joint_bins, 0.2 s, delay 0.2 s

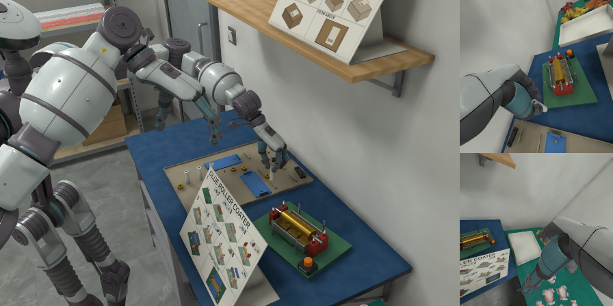R joints 105 38 -60 109 70 -106 61, 637 -106 645, 0 0 -100, 100 0 0, 119, tips 21 -14 152, 30 130 154, 6 130 155. L joints 72 72 -77 104 63 -46 28, 673 410 195, -1 -1 -100, -98 20 1, 9, tips 22 -42 153, 30 -72 154, 6 -72 155. Torso joints 560. Base. Camera 1058 -808 1118, -34 76 -56, 92 38 -6

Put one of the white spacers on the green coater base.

128 128 128 128 128 128 128 255 128 128 128 128 128 128 128 128 128 136 111 124 108 134 127 119 0 128 128 128 128 128 128 128 128 128 128 128 128 128
